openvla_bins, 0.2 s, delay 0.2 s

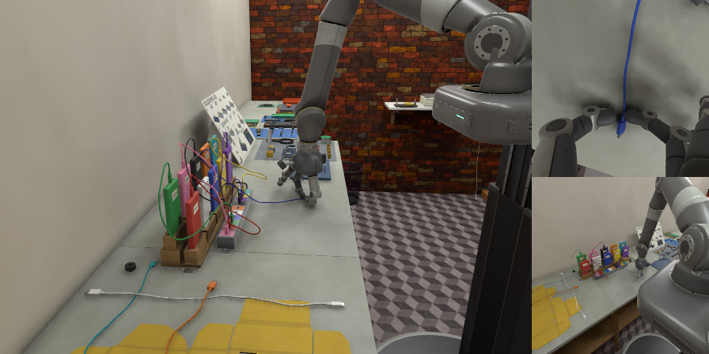R 126 74 1344, -2 92 40, -39 -37 84, 12, tips 0 -18 157, 30 124 157, 0 17 160, -30 125 157. Base. Camera 1338, -1 -94 -34

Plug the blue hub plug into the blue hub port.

128 128 128 128 128 128 10 128 130 128 128 128 128 128 124 128 128 128 128 128 128 128
